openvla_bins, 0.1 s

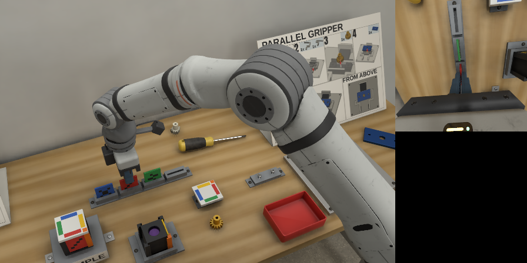R -171 113 932, 0 72 69, 39 64 -66, 3. Camera 1584, 0 -72 -69

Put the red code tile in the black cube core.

128 123 122 128 128 128 0
